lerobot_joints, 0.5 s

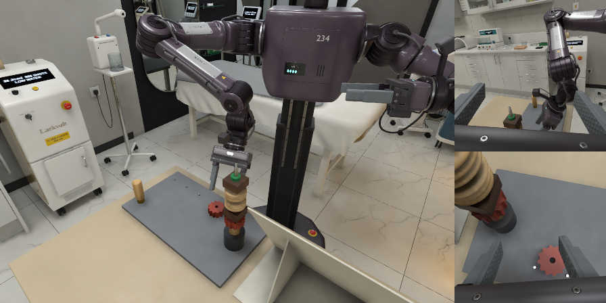R joints 100 44 -126 128 -59 -45 -6, 441 -180 932, 55 -7 -83, -12 -99 0, 69. L joints 43 63 -29 114 -43 47 -124, 448 84 1259, -4 -100 -7, -98 6 -21, 110. Torso joints 787. Base. Camera 1015 -24 1448, -81 -21 -54, -26 97 1
{"right_j1.pos": 100.2, "right_j2.pos": 44.1, "right_j3.pos": -126.2, "right_j4.pos": 128.1, "right_j5.pos": -58.8, "right_j6.pos": -45.0, "right_j7.pos": -5.9, "right_grip.pos": 63, "left_j1.pos": 42.8, "left_j2.pos": 62.5, "left_j3.pos": -28.7, "left_j4.pos": 113.6, "left_j5.pos": -42.7, "left_j6.pos": 47.5, "left_j7.pos": -123.9, "left_grip.pos": 100, "t1.pos": 786.6, "forward.pos": 0.0, "left.pos": 0.0, "turn_left.pos": 0.0}

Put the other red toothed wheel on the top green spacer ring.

{"right_j1.pos": 83.6, "right_j2.pos": 54.2, "right_j3.pos": -124.6, "right_j4.pos": 123.4, "right_j5.pos": -41.2, "right_j6.pos": -54.8, "right_j7.pos": -26.8, "right_grip.pos": 63, "left_j1.pos": 42.9, "left_j2.pos": 62.5, "left_j3.pos": -28.8, "left_j4.pos": 113.4, "left_j5.pos": -42.8, "left_j6.pos": 47.5, "left_j7.pos": -123.9, "left_grip.pos": 100, "t1.pos": 786.4, "forward.pos": -0.2, "left.pos": -0.1, "turn_left.pos": 0.0}
